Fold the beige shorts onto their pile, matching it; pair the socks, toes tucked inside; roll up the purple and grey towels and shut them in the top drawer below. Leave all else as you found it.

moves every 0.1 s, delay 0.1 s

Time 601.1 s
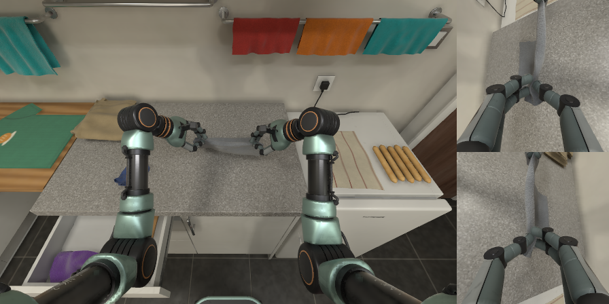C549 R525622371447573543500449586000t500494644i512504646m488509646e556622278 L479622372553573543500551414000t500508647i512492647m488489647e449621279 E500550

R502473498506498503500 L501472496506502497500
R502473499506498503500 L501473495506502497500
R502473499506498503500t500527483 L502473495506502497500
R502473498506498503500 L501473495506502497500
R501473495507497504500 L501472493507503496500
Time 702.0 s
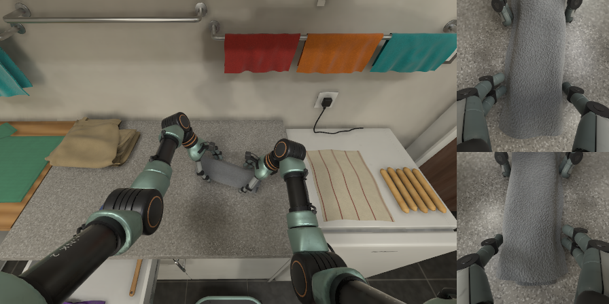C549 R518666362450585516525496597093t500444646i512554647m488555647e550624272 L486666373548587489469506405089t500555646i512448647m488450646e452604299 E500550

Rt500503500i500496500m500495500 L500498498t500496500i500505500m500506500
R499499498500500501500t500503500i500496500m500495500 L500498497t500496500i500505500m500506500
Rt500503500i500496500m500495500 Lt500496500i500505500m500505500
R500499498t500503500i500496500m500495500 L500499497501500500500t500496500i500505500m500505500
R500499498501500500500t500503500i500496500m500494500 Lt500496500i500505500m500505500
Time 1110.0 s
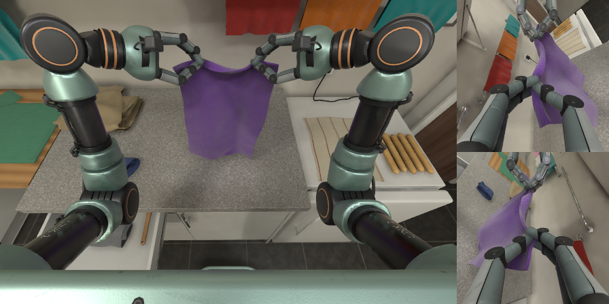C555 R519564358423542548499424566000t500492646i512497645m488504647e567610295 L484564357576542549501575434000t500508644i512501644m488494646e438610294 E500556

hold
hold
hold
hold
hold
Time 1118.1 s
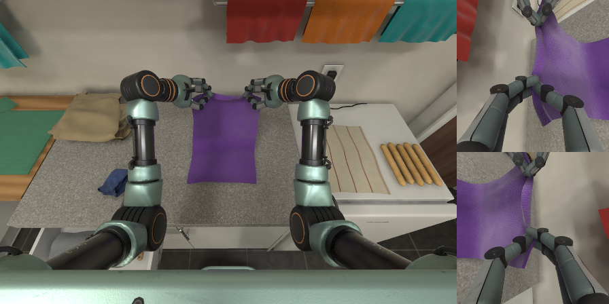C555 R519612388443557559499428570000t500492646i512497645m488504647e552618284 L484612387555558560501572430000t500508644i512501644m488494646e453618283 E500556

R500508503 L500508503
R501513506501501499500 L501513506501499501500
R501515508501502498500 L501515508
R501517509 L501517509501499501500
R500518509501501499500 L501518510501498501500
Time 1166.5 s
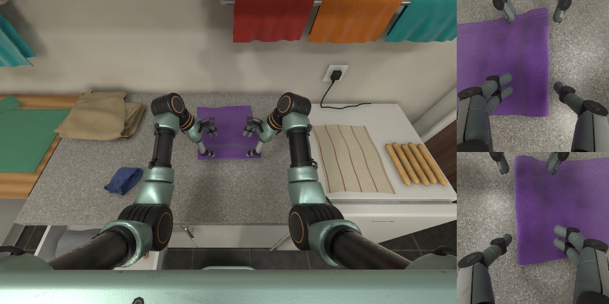C555 R521654368453588509500489599068t500457646i512542646m488542646e551618284 L487654367547588509500510401068t500543645i512458647m488458646e457617283 E500556

R501508495 L500508496500499501500
R501509495500499498500 L500509496500499501500
R501509495 L501509497500499501500
R500509496 L501509497
R500510496500500499500 L500509497499499501500
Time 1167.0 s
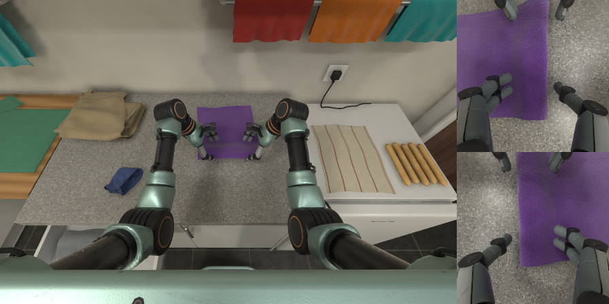C555 R521659366455589509498489599068t500457646i512542646m488542646e551619282 L487659366545589510501510401068t500543645i512458647m488458646e458618281 E500556

R500510497 L500509497
R500509498 L500509498500500500500
R500507498 L500508498
R500505498 L500505498
hold
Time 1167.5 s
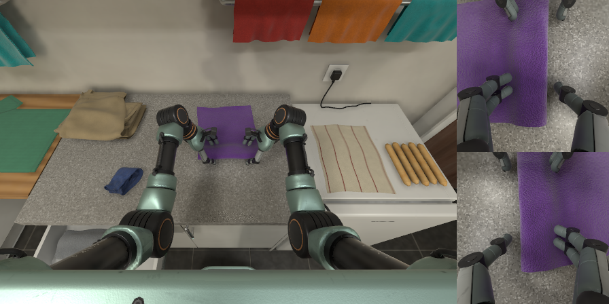C555 R521664365456589508498490599068t500457646i512542646m488542646e551619281 L487664365545589509502509400068t500543645i512458647m488458646e458619280 E500556

R500500499 L500500499
hold
hold
R500500500t500504500i500496500m500496500 Lt500496500i500504500m500504500
R500500501501500500500t500505500i500495500m500495500 L500499500501500500500t500495500i500505500m500505500
R500500501502500500500i500495500m500495500 L500499501t500495500i500505500m500505500
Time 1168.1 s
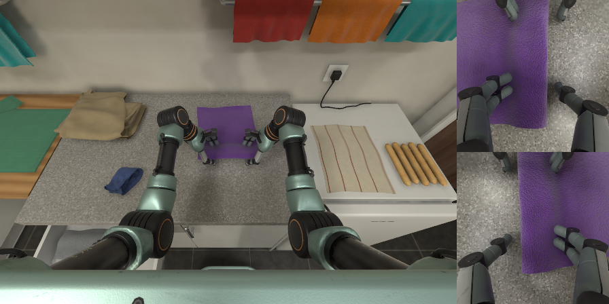C555 R521664365456589508498490599064t500459646i512539646m488540646e551619281 L487664365545589510502510401062t500540645i512461647m488460646e458619280 E500556

R500500501t500505500i500495500m500495500 L500499501501500500500t500495500i500505500m500505500
R500500501502500500500t500505500i500495500m500495500 L500499501501500500500t500495500i500505500m500505500
R500500502t500505500i500495500m500495500 L499500501502500500500t500495500i500505500m500505500
R500500501t500505500i500495500m500495500 L500499501t500495500i500505500m500505500
R500500501t500505500i500495500m500495500 L500499501t500495500i500505500m500505500
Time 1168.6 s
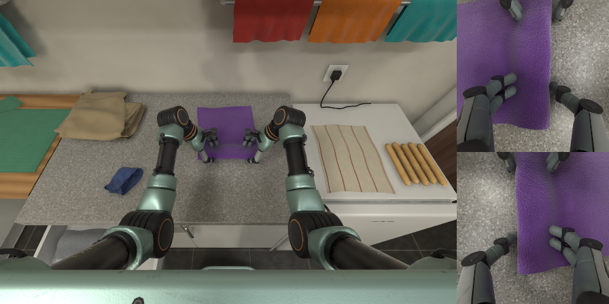C555 R521664366456589510498488599053t500463646i512533647m488534647e551619281 L487664366545589512502512401051t500534645i512467647m488466647e457619280 E500556

R500500502t500505500i500495500m500495500 L500499502500500501500t500495500i500505500m500505500
R500499502t500505500i500495500m500495500 L500499502t500495500i500505500m500505500
R500499501t500505500i500495500m500495500 L500498501t500495500i500505500m500505500
R500499501t500505500i500495500m500495500 L500498501t500495500i500505500m500505500
Rt500505500i500495500m500495500 Lt500495500i500505500m500505500
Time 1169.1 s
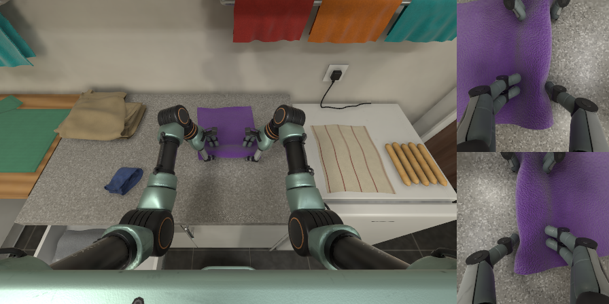C555 R521664367456589510498487599038t500471646i512525647m488527647e551619282 L487664367544589512501512401035t500526645i512475647m488473647e458618281 E500556

R500499501t500505500i500495500m500495500 L500498501t500495500i500505500m500505500
R500498501t500505500i500495500m500495500 Lt500495500i500505500m500505500
R500498501t500505500i500495500m500495500 L500499501t500495500i500505500m500505500
R500499501t500505500i500495500m500495500 L500499501t500495500i500505500m500505500
R500499501t500505500i500495500m500494500 L500498501t500495500i500505500m500506500
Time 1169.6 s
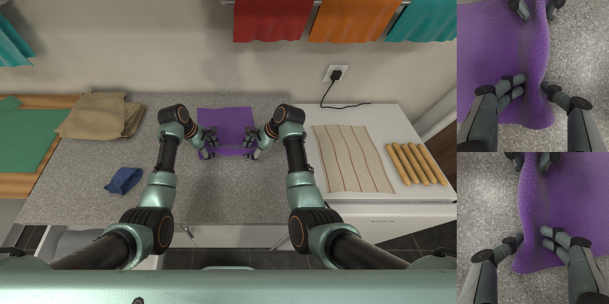C555 R521664368456589510498487599026t500477646i512519647m488522647e551618283 L487664368544589512502512401023t500520646i512481647m488478647e458618282 E500556

R500499501t500506500i500495500m500494500 L500498501t500495500i500505500m500506500
Rt500506500i500495500m500494500 Lt500494500i500506500m500506500
R500499500t500506500i500495500m500494500 Lt500494499i500506499m500507499
Rt500506499i500494499m500493499 Lt500493499i500507499m500507499
Rt500507499i500494500m500493499 Lt500498499i500507499m500508499
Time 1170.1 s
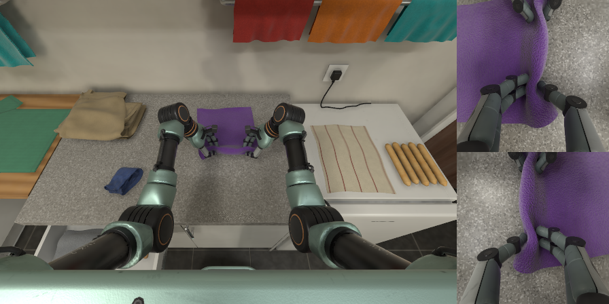C555 R521663369456589511498487599013t500484646i512512647m488516648e551618283 L487663369544589512501512401013t500515646i512487647m488483648e457617282 E500556

Rt500507499i500494500m500493499 Lm500508499
Ri500494499m500493499 Li500507499m500503499
Rt500502499i500492499m500493499 Li500508499
Rm500498499 Lt500497499i500508499
Rt500505498i500496498m500496498 Li500509499
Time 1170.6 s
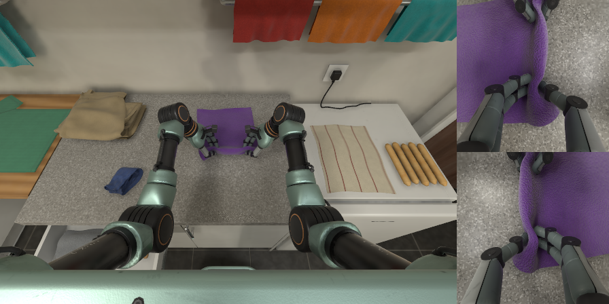C555 R521663369456589511498487599008t500485647i512508648m488513648e551618283 L487663369544589512501512401012t500517647i512491648m488485648e457617283 E500556

Rt500511496i500494497m500493497 Lt500494498i500506497m500506498
Rt500515494i500492495m500490496 Lt500489496i500508496m500509497
Rt500515494i500490495m500489496 Lt500484494i500511494m500512496
hold
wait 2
R500495498 L500495499
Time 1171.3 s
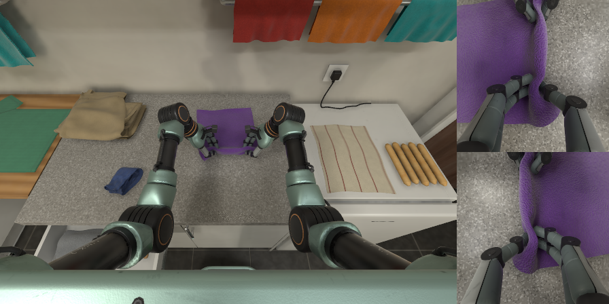C555 R521663369456589510498487599006t500487646i512508647m488512647e551618283 L487663369544589512502512401008t500515646i512492648m488488647e457617282 E500556

R500491498 L499491499
R500486498501500500500 L499485498501500500500
R500482498502500501500 L499482497502500499500
R499480496504500502500 L499480496504501498500
R499480495506500503500 L498481495506501496500
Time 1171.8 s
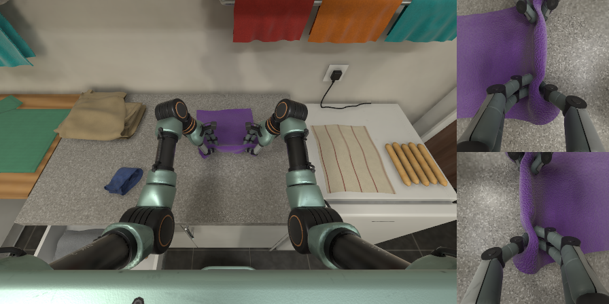C555 R521657368455588513498485599005t500488646i512509647m488511647e551619282 L487657368545588514501515401008t500515646i512492648m488488647e458618281 E500556

R499480494506500504500 L498481494506501496500
R499482494505500504500 L498482493506502497500
R499482494505500503500 L498481494506502497500
R499482494505499503500 L498482494505501497500
R499481493505499503500 L499482494505501497500
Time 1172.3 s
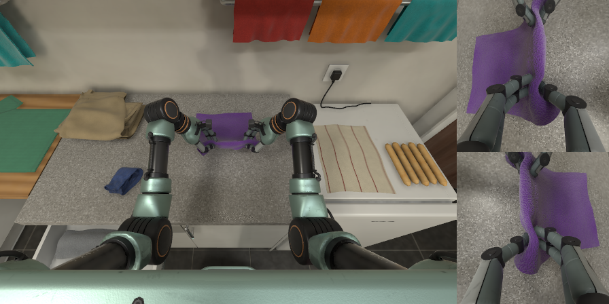C555 R520647366449583521499475597004t500488646i512509647m488511647e551621277 L486647366551583522500525403007t500515646i512492648m488489647e457621276 E500556

R500482493505499503500 L499482493505501497500
R500482492505499503500 L499482492505501497500
R500481492505499502500 L499481492504501498500
R500482492504499502500 L500482492504501498500
R499482492504499502500 L500482492504501498500
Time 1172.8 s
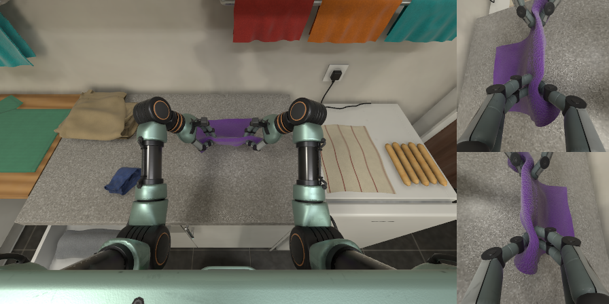C555 R520637362445579528499466594004t500488646i512509647m488511647e551623273 L486637362555579528500534406007t500514646i512492648m488489647e456623273 E500556

R500482492504499502500 L500482491504501498500
R500482491504499502500 L500482491504501498500
R500483491504499503500 L500483491504501498500
R500483491504499503500 L499483491504501498500
R500482491504499502500 L499482491504501498500
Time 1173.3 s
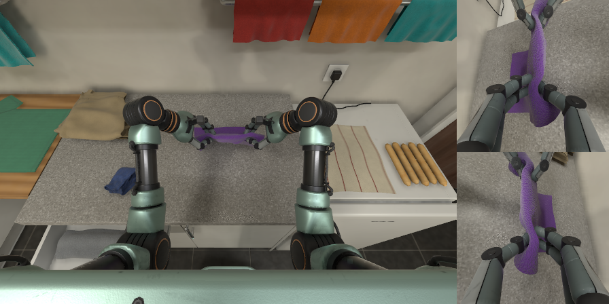C555 R520629359441574532499460592004t500489646i512509647m488511647e552624270 L486629359557575533500540408007t500514646i512492648m488489647e456624270 E500556

R500482491504499502500 L500482492504501498500
R500482491504499502500 L500482491504501498500
R500482491504499501500 L500482491504501498500
R500482491504499501500 L500483491504501498500
R500483491504499501500 L500483491504501498500
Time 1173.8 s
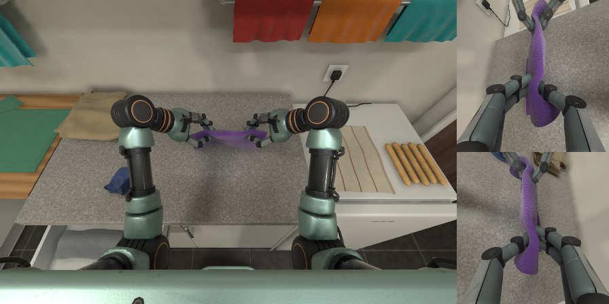C555 R520620355439570536499454589004t500489646i512509647m488511647e552625269 L486620355560571537500546411007t500514646i512492648m488489647e456624268 E500556

R500483491504499502500 L499482491504501498500
R500483491504499502500 L500482491504501499500
R500483491504499502500 L500483491504502499500
R500483491504499502500 L500483491504502498500
R500486493504499501500 L499486492504501498500
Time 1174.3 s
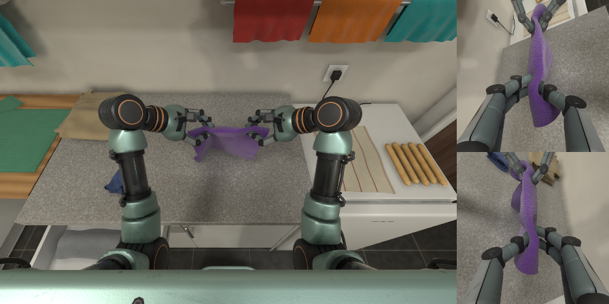C555 R520611351436566540500447585004t500489646i512509647m488511647e553625268 L486611351563566541500552415006t500514646i512492648m488489647e455625268 E500556

R500490495 L500491494
R500495496 L500495497
R500497498501500501500
hold
hold
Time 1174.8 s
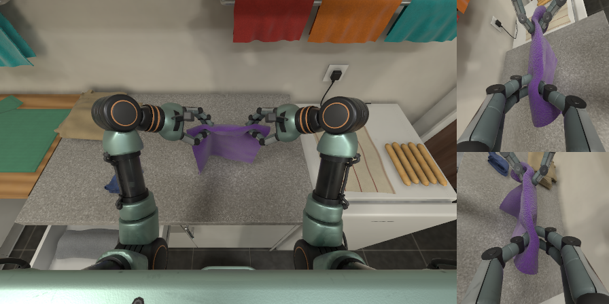C555 R520609350435564542500445584004t500489646i512509648m488511647e554626267 L486609350564565542500554416006t500514646i512492648m488489647e455625267 E500556

hold
hold
L500499498501500500500
hold
L500499499
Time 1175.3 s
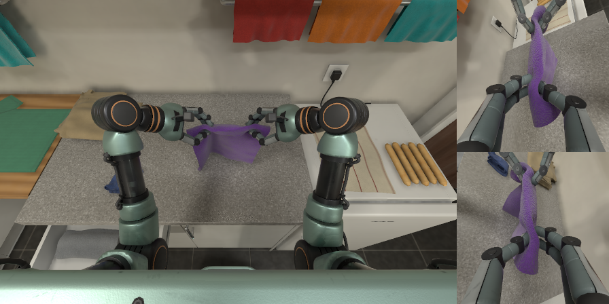C555 R520609350435564542500445584004t500489646i512509648m488511647e554626267 L486609350564565542500554416006t500514646i512492648m488489647e455625267 E500556

hold
hold
hold
hold
hold
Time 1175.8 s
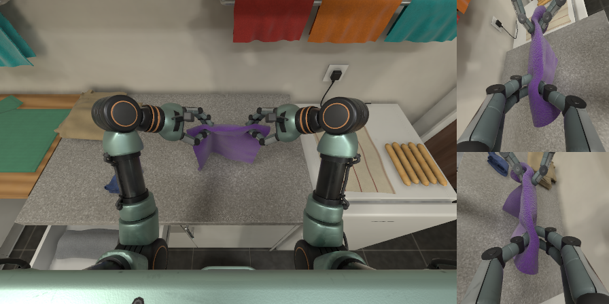C555 R520609350435564542500445584004t500489646i512509648m488511647e554626267 L486609350564565542500554416006t500514646i512492648m488489647e455625267 E500556

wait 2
R500498499 L500497499
R501496499 L499496499
R501494499 L499494499500501499500
R501492499499499500500 L499492499
R500491500 L499491499
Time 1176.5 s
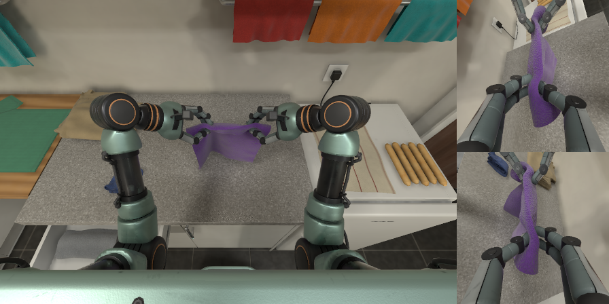C555 R520607350435564541499446584004t500489646i512509648m488511647e554625269 L486607350565564541500554416006t500514646i512492648m488489647e454625269 E500556

R500492500499500501500 L499491500499500500500
R501492499 L500492500
R501492499 L500492499
R501493499500499500500 L499493499500501499500
R500495499 L499495499
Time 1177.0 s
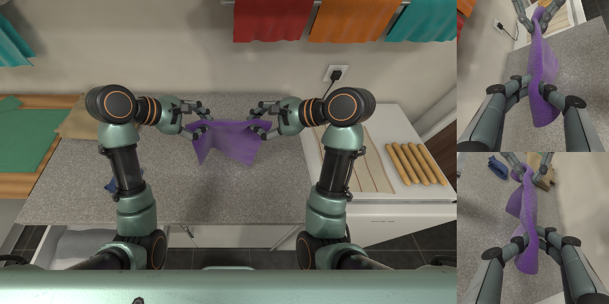C555 R520603350435564540500447585004t500489646i512509648m488511647e555624272 L486603350565564540500553415006t500514646i512492648m488489647e453623272 E500556

R500497499
hold
hold
hold
hold
hold
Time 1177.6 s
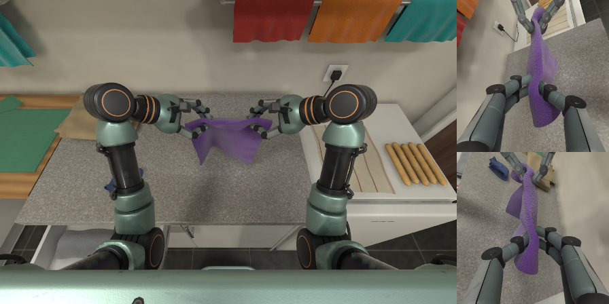C555 R520603350434564540499447585004t500489646i512509648m488511647e556624273 L486603350565564540500553415006t500514646i512492648m488489647e453623273 E500556

hold
hold
hold
hold
R497500499 L497500498
R494502499 L493502498
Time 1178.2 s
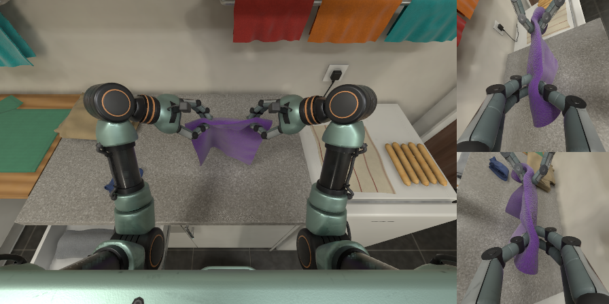C555 R520603350435564540499447585004t500489646i512509648m488511647e555624273 L486603350565564540500553415006t500514646i512492648m488489647e452623272 E500556

R491506498501498502500 L490506499501499501500
R491510499501497503500 L491509499
R495512501499498503500 L495512501501499501500
R500512504498500501500 L500512504499499502500
R503511507498501498500 L503511507498499502500
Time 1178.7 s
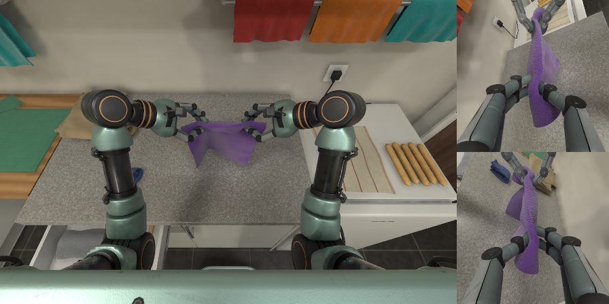C555 R517608351431562538499447585004t500489646i512509648m488510647e553625270 L482608351564565541500554416006t500514646i512492648m488489647e449625270 E500556

R504511509499502497500 L504510509498499502500
R503510510499502497500 L502510510
R502510510498502497500 L502510510499500501500
R502509510498502497500 L502510509498499501500
R502509509498502497500 L503510509497499502500
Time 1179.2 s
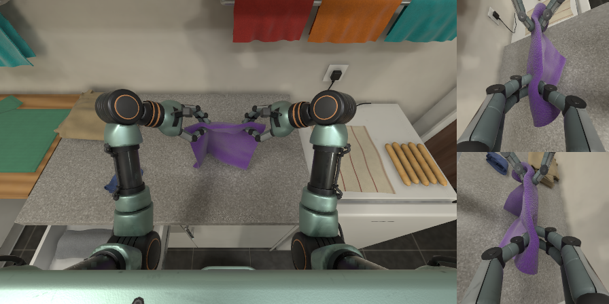C555 R518614357436567537499451587004t500489646i512509648m488511647e552624272 L484614357561568539500550413006t500514646i512492648m488489647e452624271 E500556

R503510509498502497500 L503510509497499502500
R503510509498502498500 L503510509498499502500
R503511509498502497500 L502510510498499502500
R502511509498501497500 L502510510498499501500
R502510510498501498500 L502511509497499501500
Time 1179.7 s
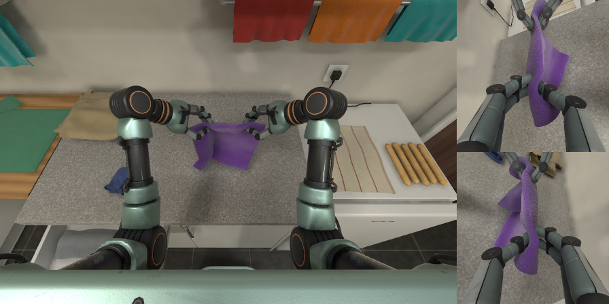C555 R519621362441572536499454589004t500489646i512509647m488511647e551622275 L485620362559572537500546411006t500514646i512492648m488489647e454622274 E500556

R502510510498501498500 L502511509497499502500
R502510509498501498500 L502510510498499502500
R502511509497501498500 L501510510498499502500
R502511509 L501511509498499501500
R502510509498501499500 L501510509498499501500
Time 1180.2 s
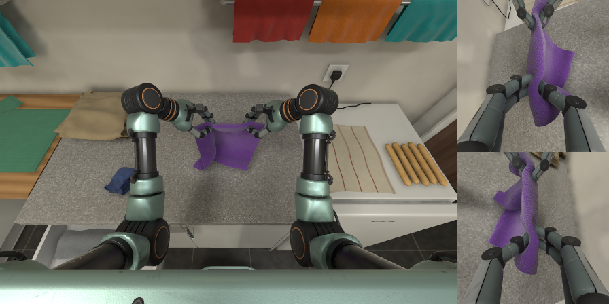C555 R520626367443575534499458591004t500489646i512509647m488511647e552621278 L486626367556575534500542409006t500514646i512492648m488489647e455620277 E500556

R501510509498501498500 L501510509498499502500
R501511510497501498500 L501511509497499502500
R501511509497501498500 L501511509497500502500
R501510509 L500511509498500502500
R501510509498501499500 L500511509498499502500
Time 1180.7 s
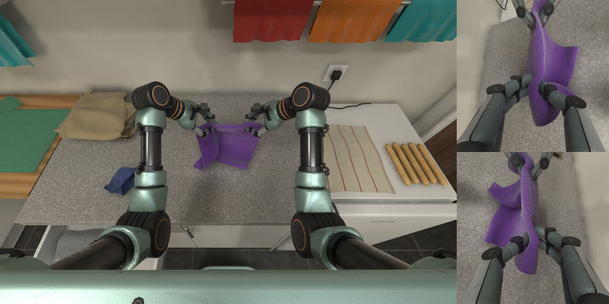C555 R520632373446578531499463593004t500489646i512509647m488511647e553619282 L487633373554578531499537407006t500514646i512492648m488489647e456618281 E500556

R501511509498501498500 L500510509498499501500
R501511509498501498500 L501510509498499501500
R501511509498501498500 L500511509498499502500
R501511509497501498500 L500511509498499502500
R501510509 L500511509498499501500
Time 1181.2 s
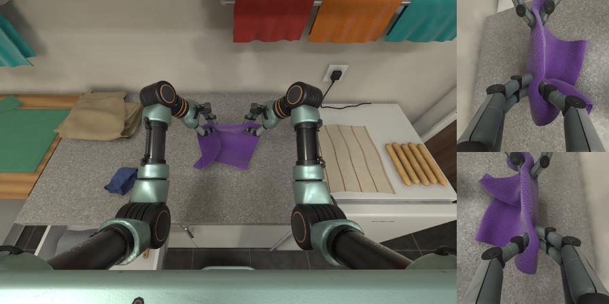C555 R521639378449581529499466594004t500488646i512509647m488511647e553616286 L487639378551581529500534406006t500514646i512492648m488489647e456616285 E500556

R501508507498500499500 L500508506498500501500
R501505504 L500505504499500501500
R500502501
R500500499
hold
